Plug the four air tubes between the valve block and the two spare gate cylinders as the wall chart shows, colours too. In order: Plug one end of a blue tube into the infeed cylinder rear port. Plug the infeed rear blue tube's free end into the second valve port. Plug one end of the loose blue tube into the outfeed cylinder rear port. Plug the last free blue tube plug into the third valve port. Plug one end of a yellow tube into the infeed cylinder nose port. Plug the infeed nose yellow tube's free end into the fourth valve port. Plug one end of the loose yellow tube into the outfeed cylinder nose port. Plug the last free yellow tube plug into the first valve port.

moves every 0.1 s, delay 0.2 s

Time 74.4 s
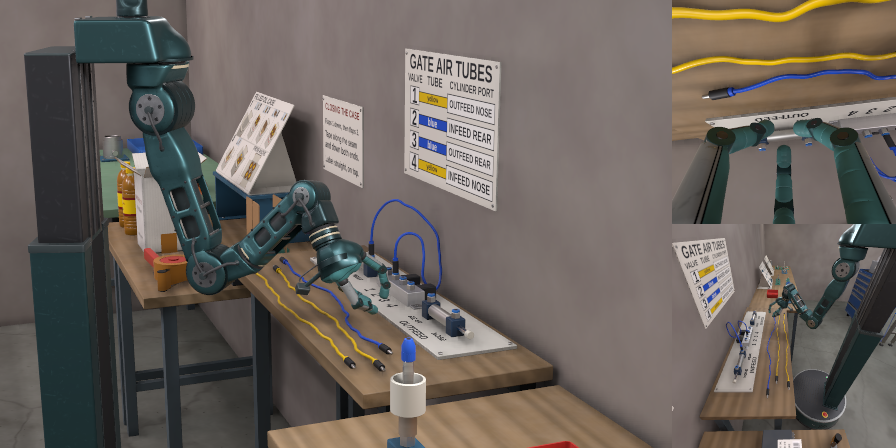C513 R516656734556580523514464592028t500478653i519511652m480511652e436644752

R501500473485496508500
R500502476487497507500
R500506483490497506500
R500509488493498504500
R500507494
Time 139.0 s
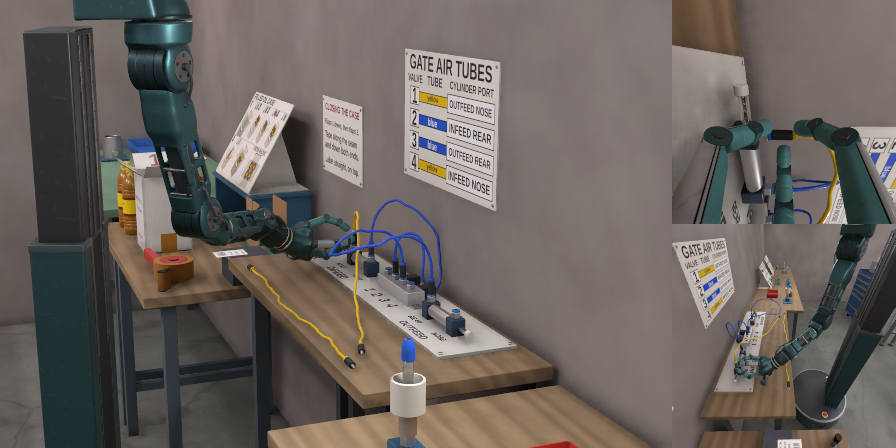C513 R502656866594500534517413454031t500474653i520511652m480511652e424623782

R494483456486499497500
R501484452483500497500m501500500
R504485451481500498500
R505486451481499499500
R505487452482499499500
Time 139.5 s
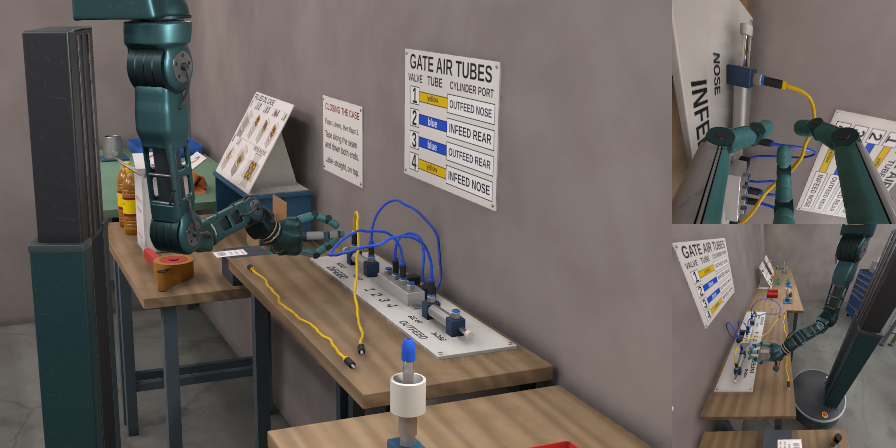C513 R497649846593505535515404475029t500477653i520511652m480511652e416627765

R504489452482499500500
R504490453481499501500
R505491454481499503500
R505492454482499503500
R505493454482499504500
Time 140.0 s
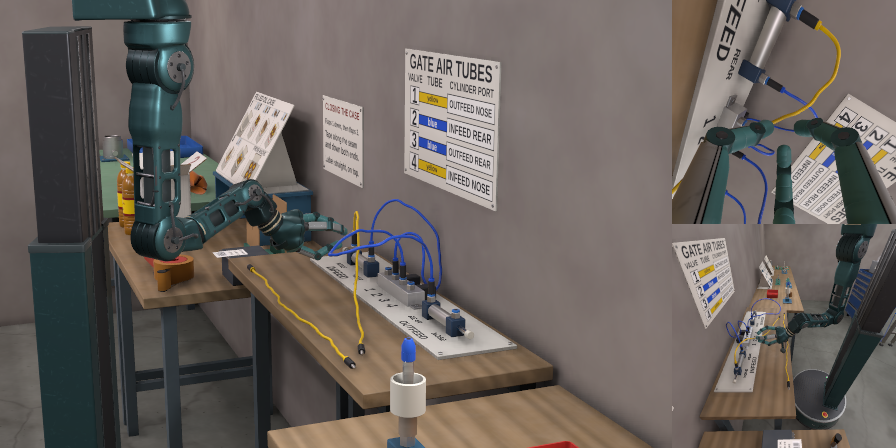C513 R499643822592518535516402508028t500477653i519511652m481511652e408627753

R505495454482498505500
R505496454482498506500
R505497454483498507500
R505497454483498507500
R505499454483498508500
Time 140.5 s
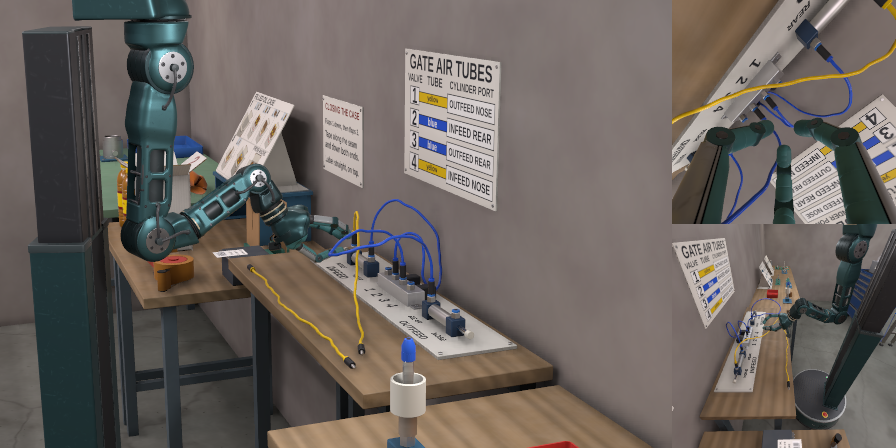C513 R501641798588537530524411539028t500477653i519511652m481511652e403627752

R505500453483498509500
R505502453484498510500
R506502452485497510500
R506504451485497511500
R506505451485497511500
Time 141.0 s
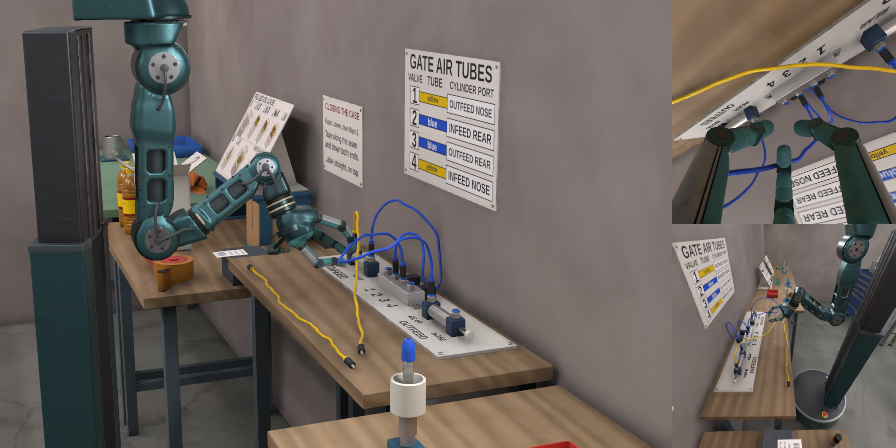C513 R502642774579558521534430563028t500477653i519511652m481511652e406627757

R506507450486497512500
R505509449487496513500
R505511448488496514500
R505512448488496514500
R506513448489496513500
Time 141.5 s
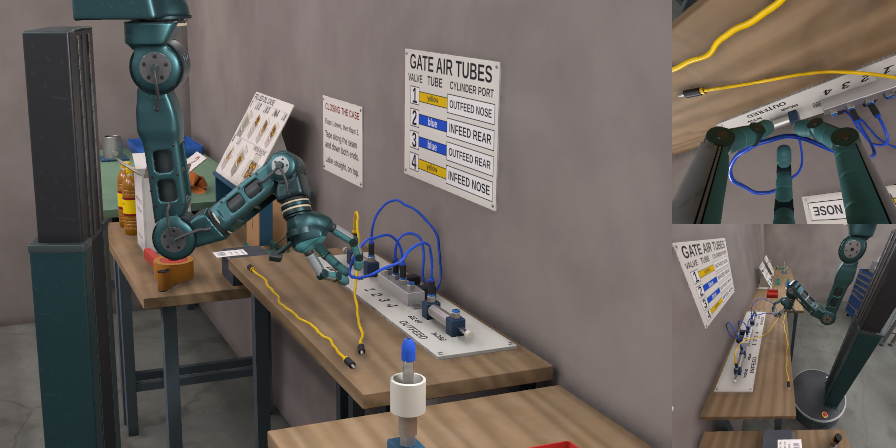C513 R504646748563577510541455579028t500477653i519511652m481511652e417627759

R506514450490496513500
R505516454492496512500
R504516461494497510500
R502517472495498507500
R501517483497499504500
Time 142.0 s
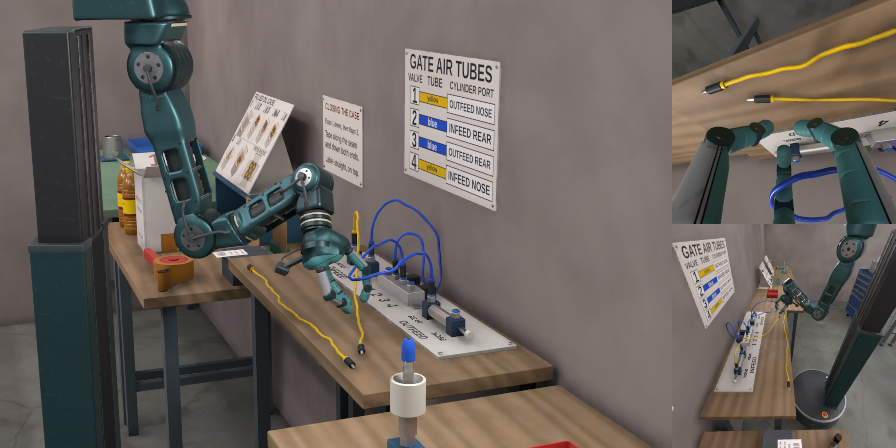C513 R506653722544590501543478588028t500477653i519511652m481511652e430626754

R500511492
R500504497m500500501
hold
hold
R500500500500500500500
hold
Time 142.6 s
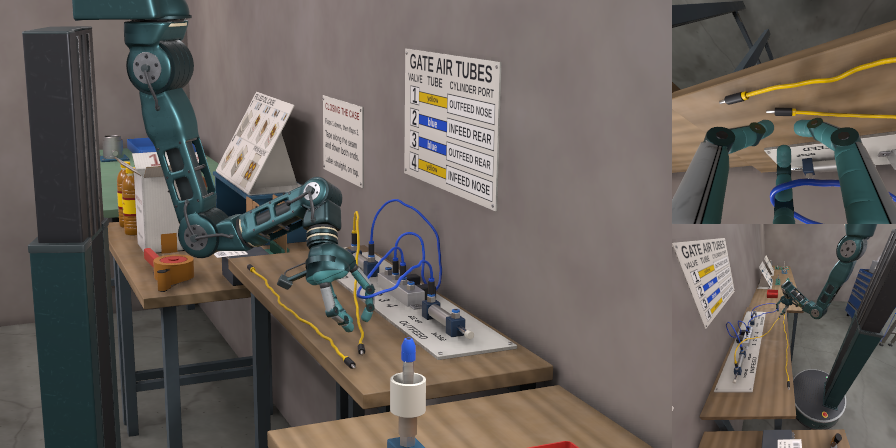C513 R506659716539592499542483589029t500477653i519511652m480512653e432625752

R500500500500500501500m501500499
R502503499500501506500
R504507499500501511500
R506510499500502515500
R506511499500502517500
R506512499500502517500
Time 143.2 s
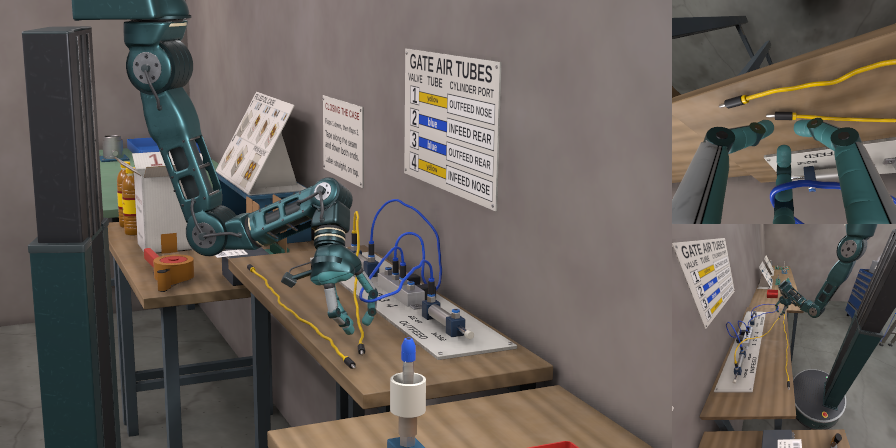C513 R507661715529596498544488589029t500477653i519511652m481511652e437624751

R505513499500501516500
R503515500500501513500
R502516500500500509500
R501515500500500505500
R501512500
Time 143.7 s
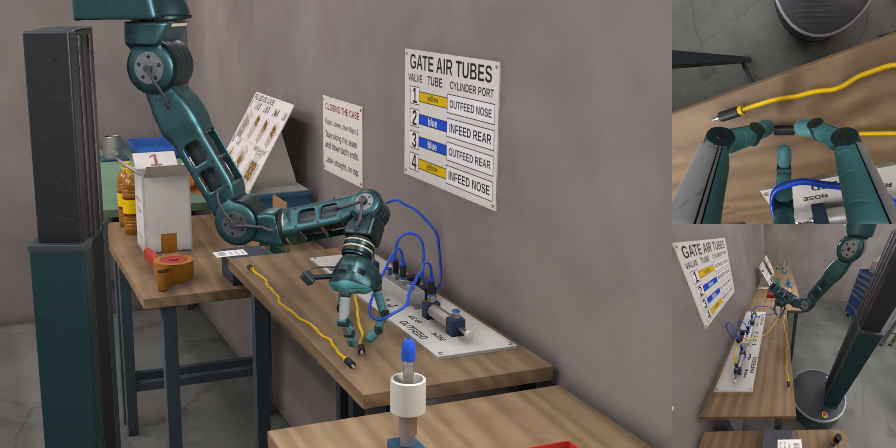C513 R509668715502600498548501588029t500477653i519511652m481511652e452617748

R500507500
hold
hold
R500501499t500505500i497498500m504498500
Ri496498500
Rt500505500
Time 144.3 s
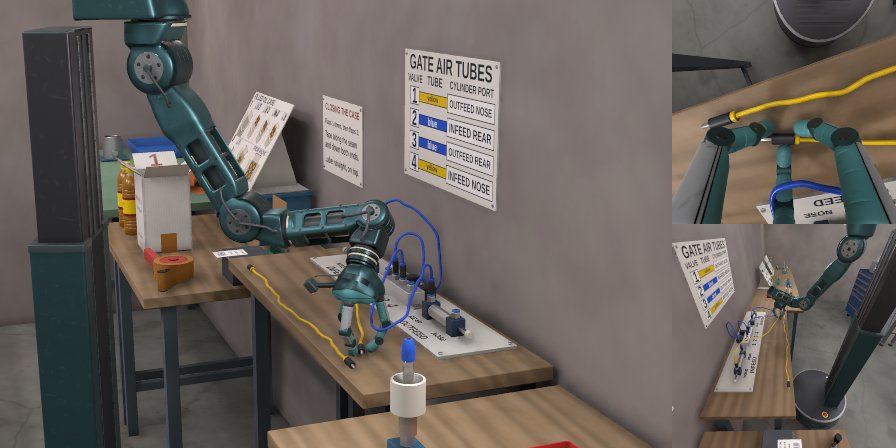C513 R509672715500600498548502588028t500477653i519511652m481511652e454616748

R500502499t500506500i496498500m504498500
Ri496498500m504498500
Rt500500499i496498500m501500500
R499502499t500506497i495497497m506496497
Rt500520489i478487485m524486485
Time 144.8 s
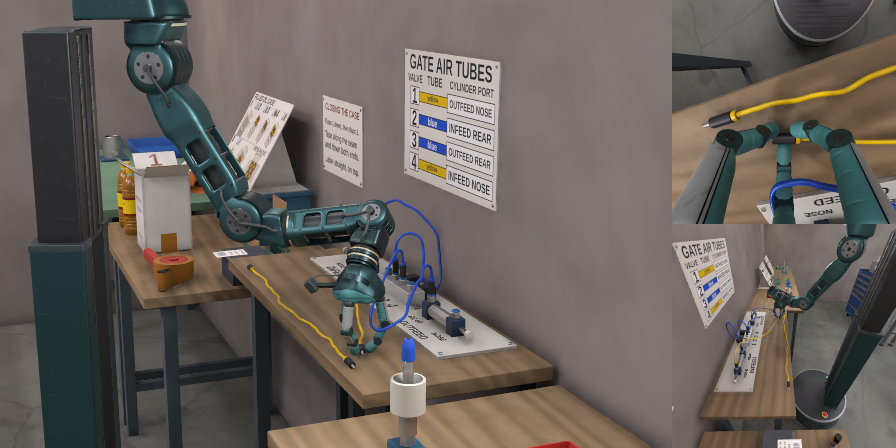C513 R509672715500600498548502588018t500484653i515509653m484509653e454616748

Rt500532480i465480469m538478469
Rt500532476i462478463m542475460
Rt500527480i468481468
hold
Rt500525481
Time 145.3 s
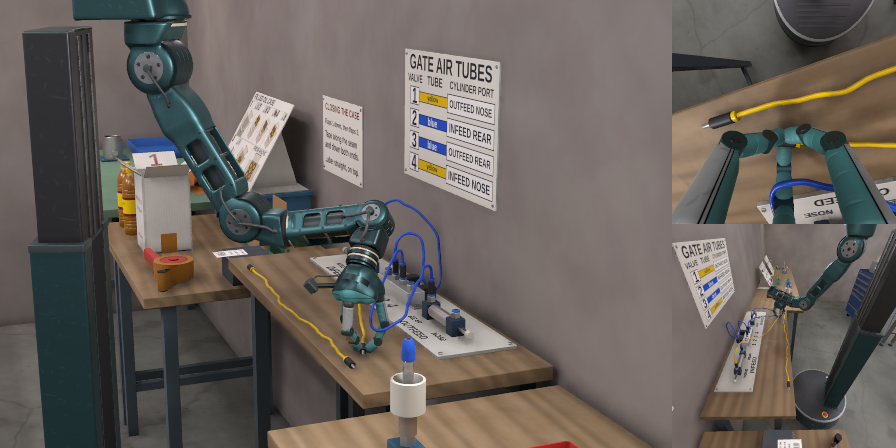C513 R509672715500600498548502588004t500495648i506504648m483510652e454616748

hold
hold
hold
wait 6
R500489501501500500500
R500478504502500498500
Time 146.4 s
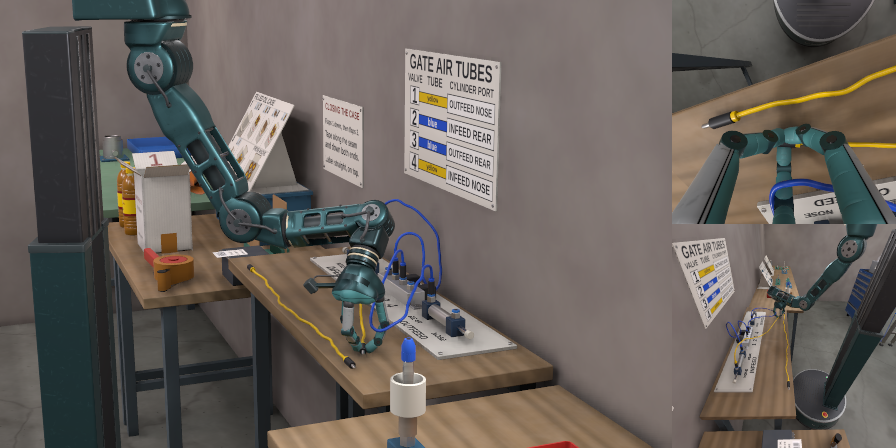C513 R509672715500600498548502588004t500495648i506503648m483510652e454616748

R503476511504499493500
R503484518507499488500
R504490523510499486500
R504493524511499485500
R505494524512500485500
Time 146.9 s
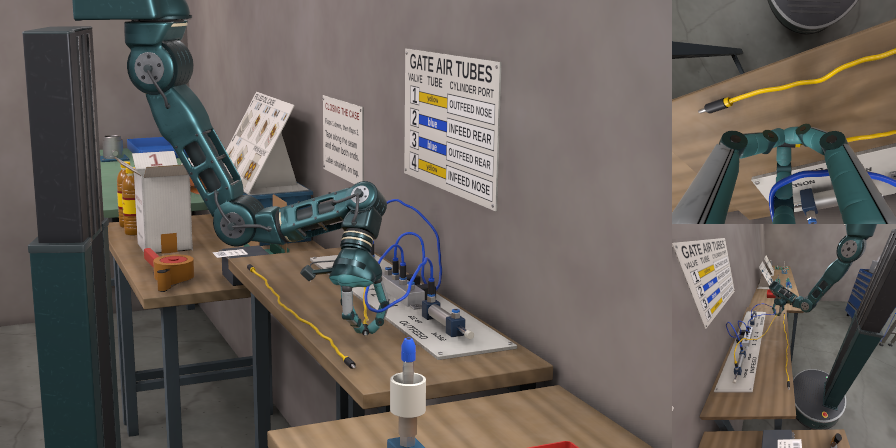C513 R510664720512599505546490588004t500495648i506503648m483510652e450618749

R505495523513501485500
R505495523514502486500
R504495523514503486500
R505495523514504487500
R505495522514504488500
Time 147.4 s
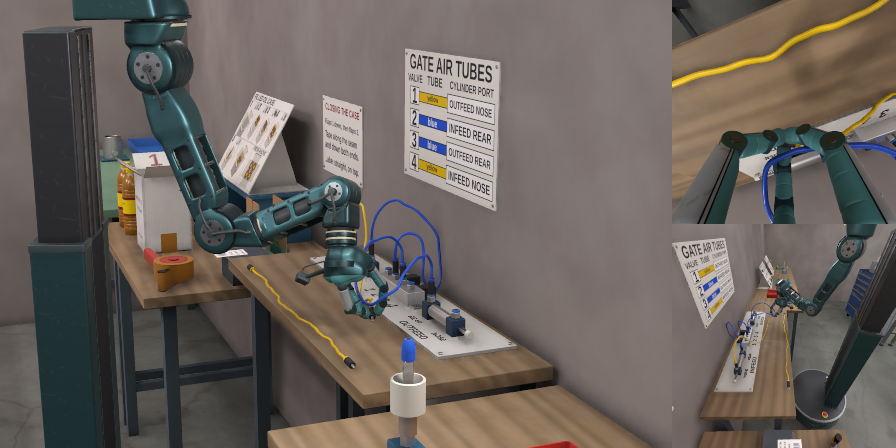C513 R514661733537590525541460582004t500495648i506503648m483510652e441622751

R505495522515504488500
R504496522515505489500
R504495521516506490500
R504495521516506491500
R504496521516507491500
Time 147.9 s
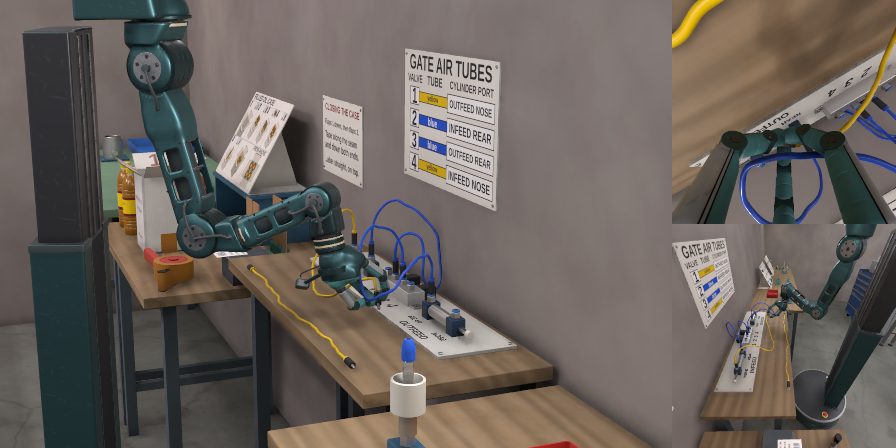C513 R517658745557571541536433565004t500495648i506503648m483510652e432625752

R505497521516507492500
R505497521516507492500
R504496520516507493500
R504496520517507494500
R504496520517507495500
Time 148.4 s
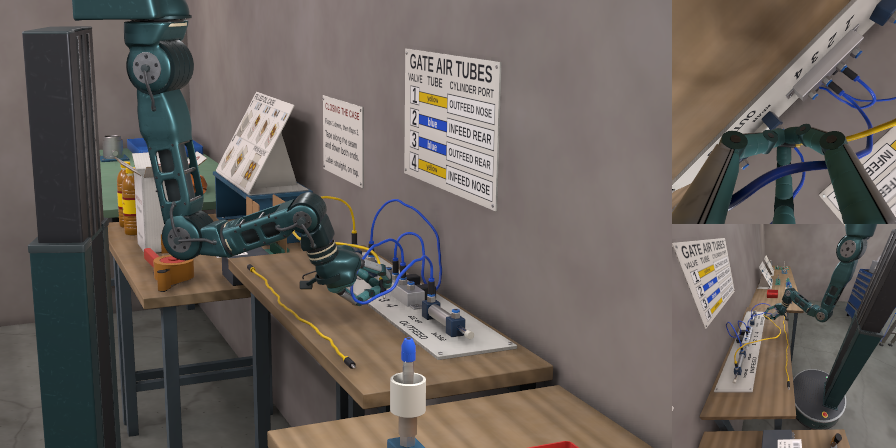C513 R520655756572548550530413539004t500495648i506503648m483510652e424627755

R504497521517508495500
R504497521517508496500
R504497520517508497500
R505496519517508497500
R505496519517508497500
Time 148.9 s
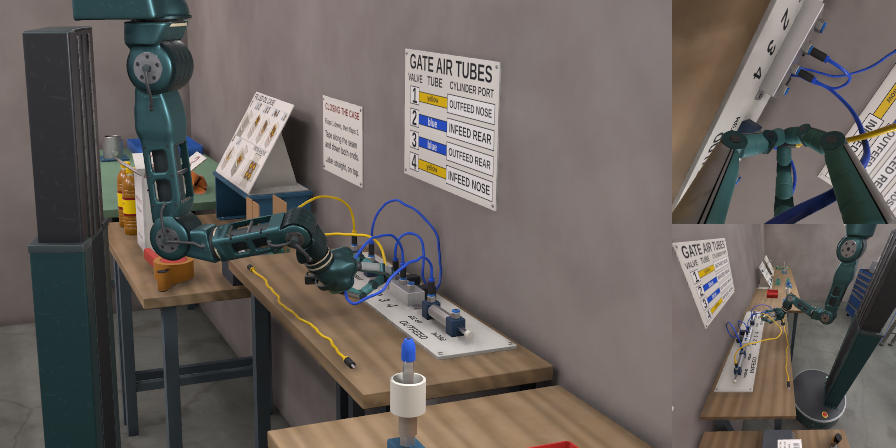C513 R522652767582526551526404508004t500495648i506503648m483510652e417627757

R504496520517508498500
R504496520517508499500
R504497519517508500500
R503497517516507500500
R503497516515506500500
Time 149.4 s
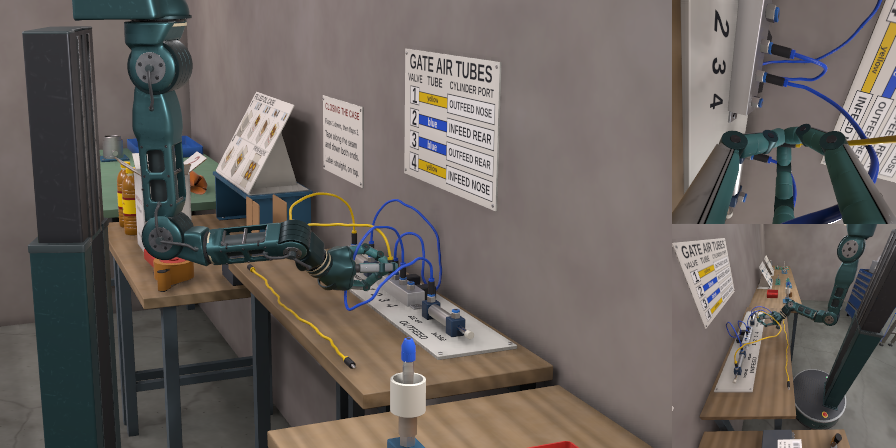C513 R525650777590508543521405475004t500495648i506503648m483510652e412627759

R503497513512505500500
R502498510509504500500
R501499505
R500500502
R500499500500500500500
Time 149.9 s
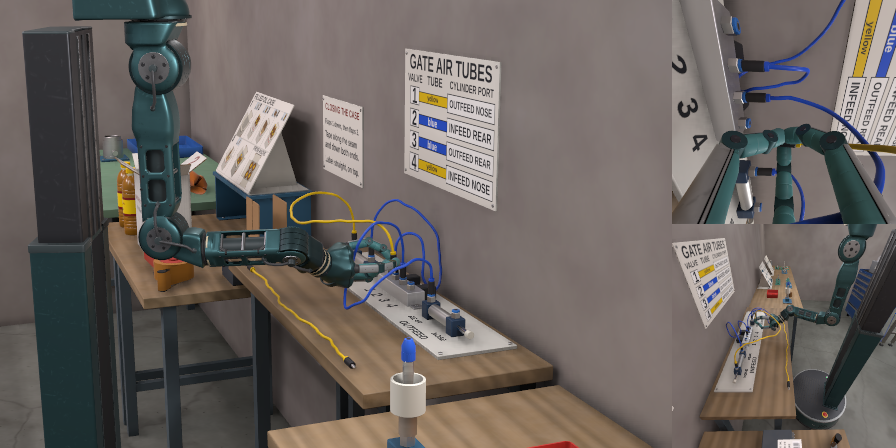C513 R527648783594500535517413453004t500495648i506503648m483510652e410627759

hold
R500500500
hold
R501501501
R505501502500500501500
R509502504499500502500
R514502505498500503500
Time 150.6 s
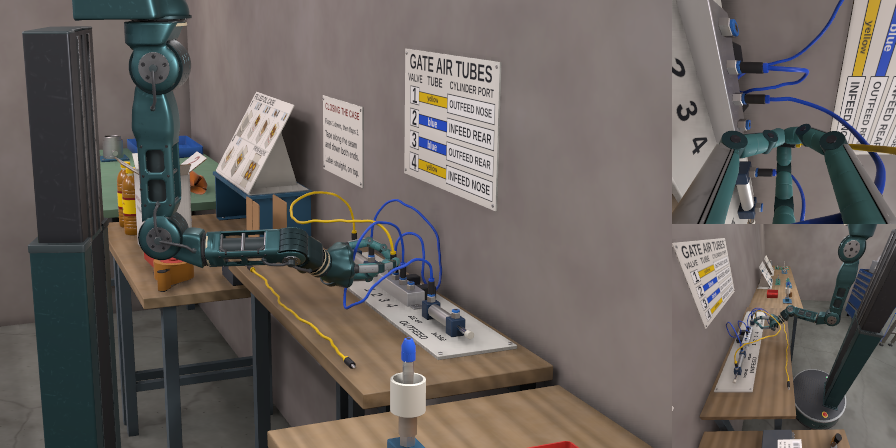C513 R527648783594500535517413453004t500495648i506503648m483510652e410627759

R516503506497500503500
R517506506497500503500
R515507506498500502500
R511510505499500502500
R505512502
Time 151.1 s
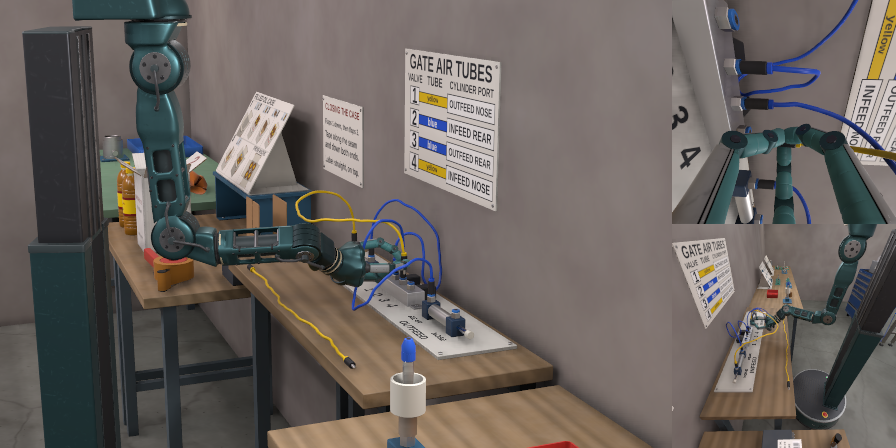C513 R534650786594505535521413456004t500495648i506503648m483510652e417627759

R502510501499501501500
R500508500
R499506500
R500505500
R500504500
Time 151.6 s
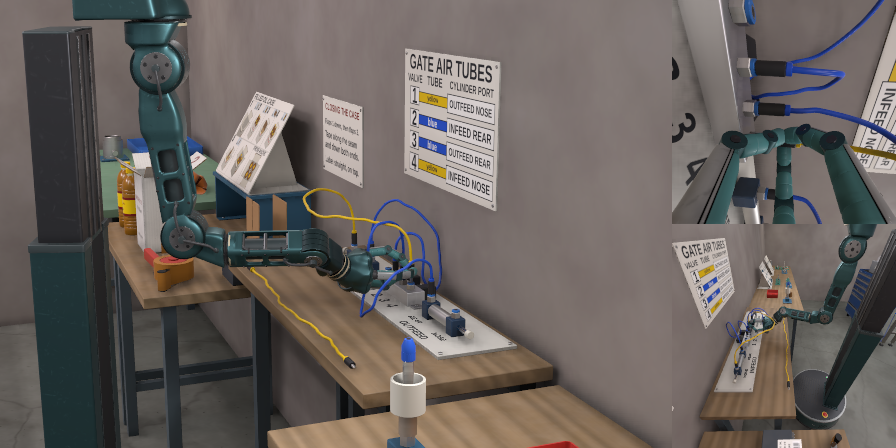C513 R537655787594507534522412457004t500495648i506503648m483510652e421627759

hold
hold
hold
R500504500
R499507500
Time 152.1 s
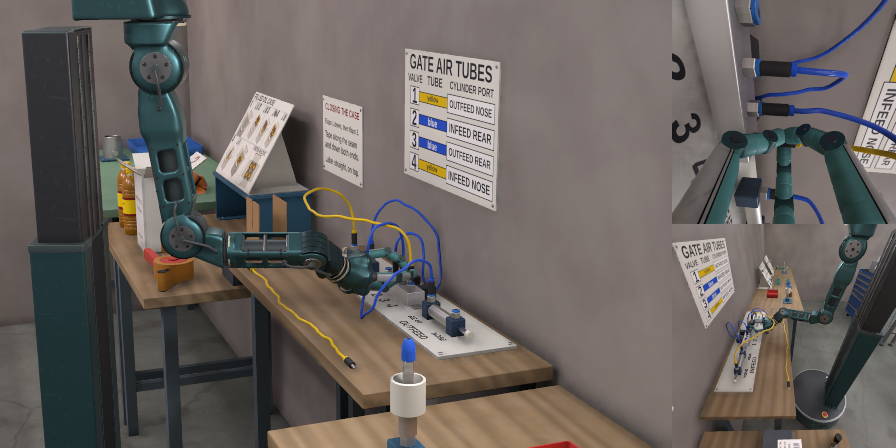C513 R537656787594507534522412457004t500495648i506503648m483510652e421627759

R498510500500499503500
R497513501500499504500
R498514501500500504500
R496516501499500504500
R496518501499500505500
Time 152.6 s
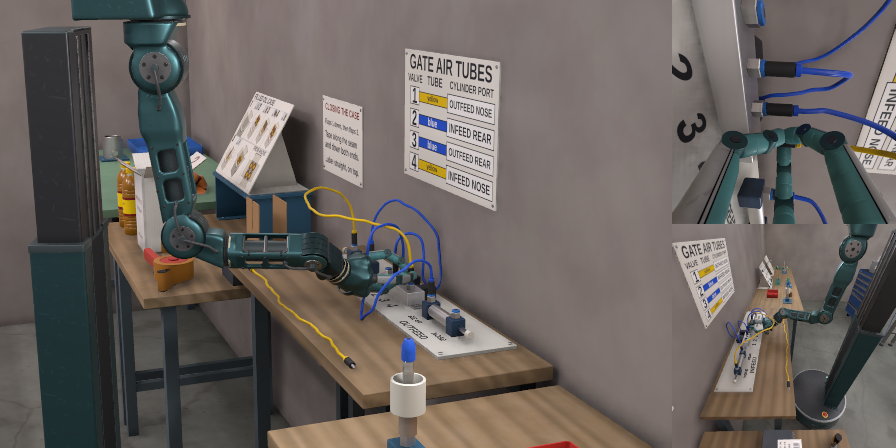C513 R536657787594507534523413457004t500495648i506503648m483510652e422627759

R496520501
R495521501500499506500
R495517501500499505500
R495517501
hold
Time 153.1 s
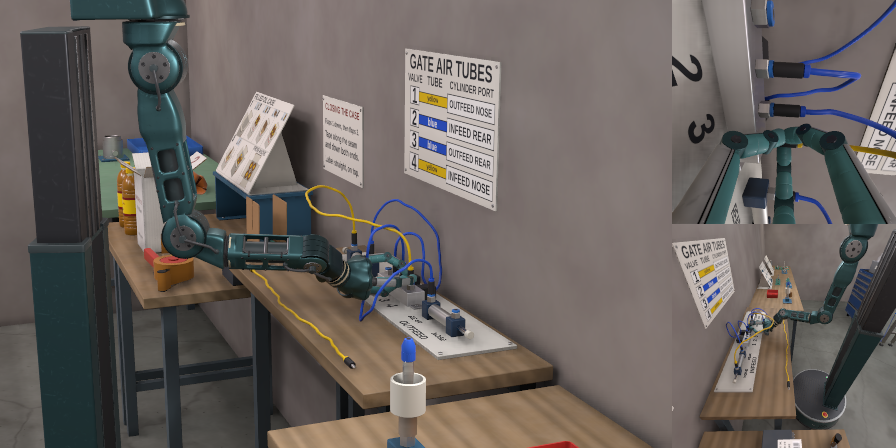C513 R536659787594508534523412458004t500495648i506503648m483510652e422627759

hold
R497511501500500502500
R499505500500500499500
R500501500
R500498500
R500497500
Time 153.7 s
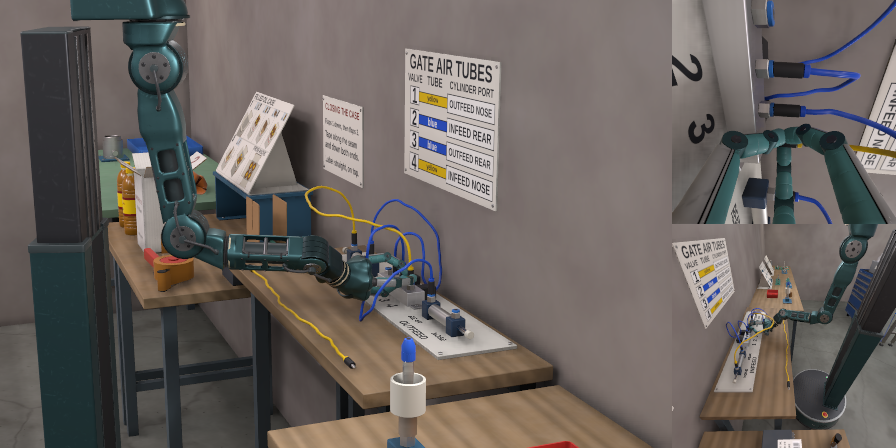C513 R536659787594507534522412458004t500495648i506503648m483510652e422627759

R500498500501500500500
R500501501
R499504501
hold
R499504501
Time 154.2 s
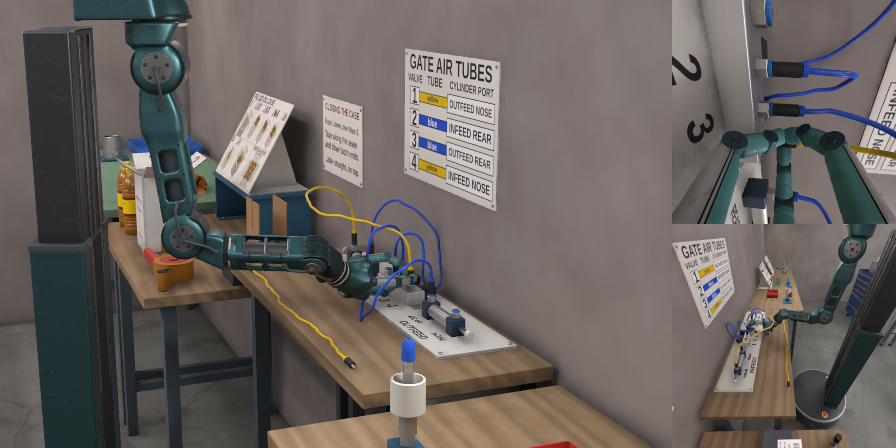C513 R536659787594507534522412457004t500495648i506503648m483510652e421627759

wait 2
Rt500519485i473485474m539477466
R498504501t500497498i495497493m518490487
R498503500t500468504i524514504m488507499
R496503500t500461505i535520505m476514500
R494499499t500459505i538522505m473516501
R491500499t500462503i522513502m481511501
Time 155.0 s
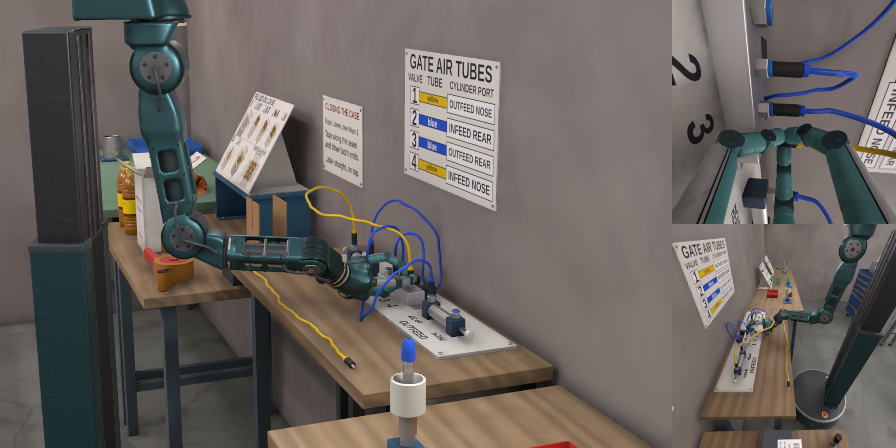C513 R536659787594506534522412457010t500489647i508505647m482510651e421627759

R485502497t500464502i507504500m493504500
R478504492t500468501
R468506485499501502500t500471500m501499500
R465500478t500490500
R464496472500502500500t500512501
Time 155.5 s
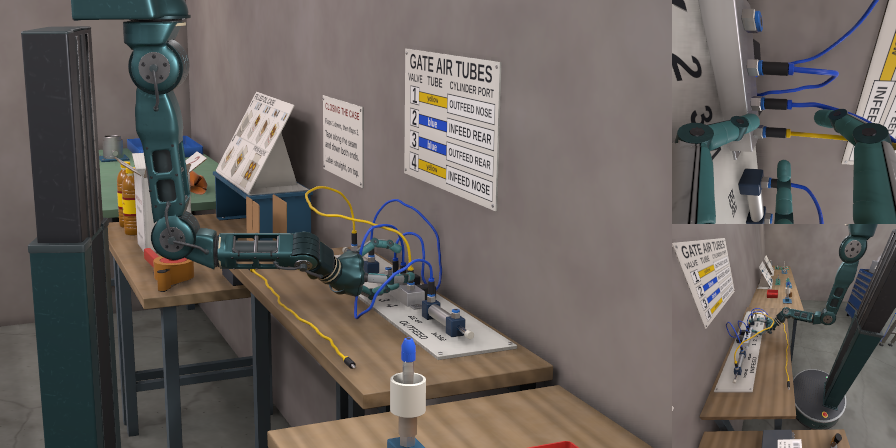C513 R530656785594507534522413457081t500450651i542524653m458524652e415627759

R464495469500502500500t500517502
R466496468500503500500t500513501
R468497468500503501500
R471497466500503501500
R472496464499504501500t500501500
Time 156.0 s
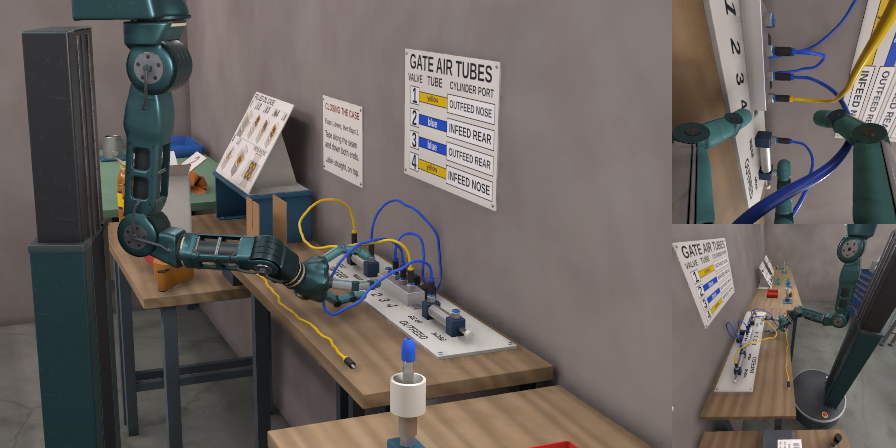C513 R512655771595508532522413457080t500450653i541524653m459524652e399626762

R474496462499505501500
R475497461500505501500
R476497461500505502500
R477497461499504502500
R478497462499504502500
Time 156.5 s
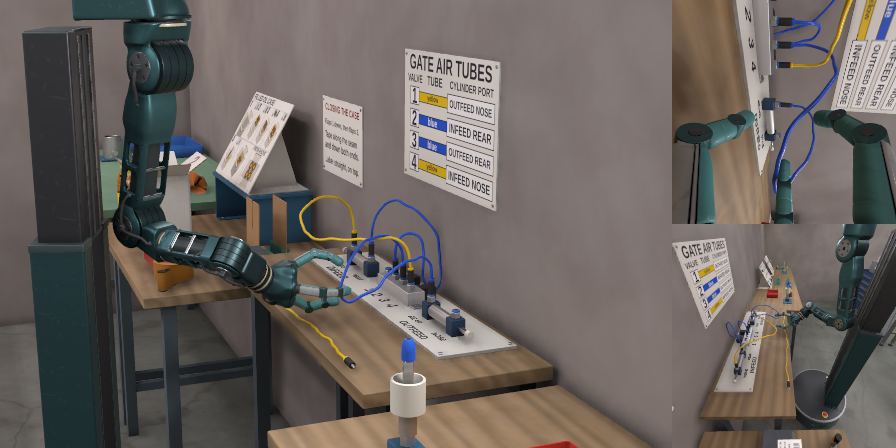C513 R498653752596510525521413456078t500453652i541524653m459524652e396625773

R479497464500504501500
R482498469500504501500
R486498476500503501500
R492499486
hold
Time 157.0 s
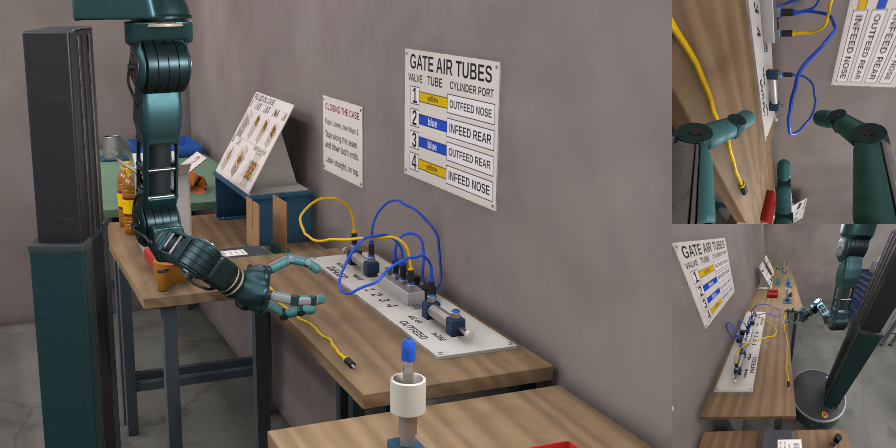C513 R486652734597513518520413455078t500453652i541524653m459524652e404626775

hold
hold
hold
hold
R502500497496498501500t500502500i498499500m502499500
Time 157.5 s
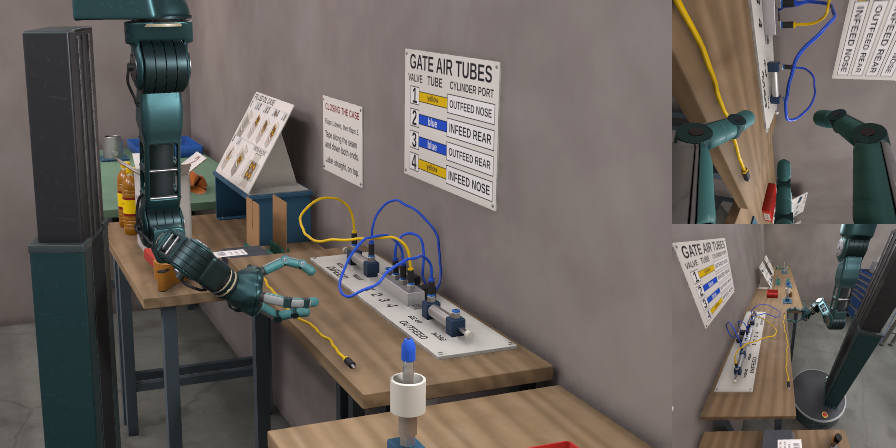C513 R484651731598514517520413455078t500453652i541524653m459524652e406626774

R503500494492496503500t500508500i493496500m507496500
R504500491489493504500t500512500i490494500m510494500
R505501490487492505500t500512500i489494500m510494500
R506500489486491505500t500512500i489494500m510494500
R506500489485490505500t500512500i489494500m511494500
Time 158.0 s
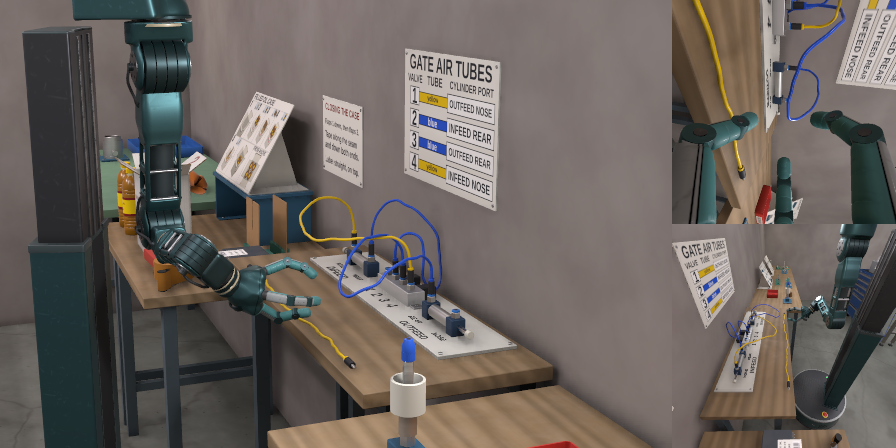C513 R485652729596519521525410464066t500459653i536521653m464521653e407626771

R505500489485490505500t500511500i489494500m510494500
R505500488484490506500t500505499i493496498m506496498
R506500488484490506500t500517493i479488489m521488490
R506500489484490506500t500502500i498499500m502499500
R506500489484490505500t500511496i487492494m513493494
